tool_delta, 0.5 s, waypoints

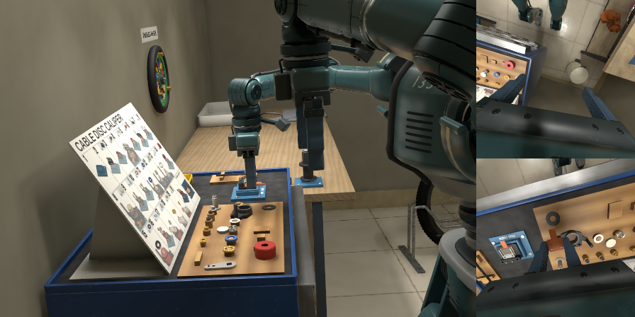R 1 388 1237, 0 100 -1, -7 -1 -100, 29. L 87 203 771, 0 100 0, 1 0 -100, 110. Base. Camera 466, -2 26 97, 100 8 0

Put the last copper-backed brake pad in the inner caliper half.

R487382505501500500471 L500500500
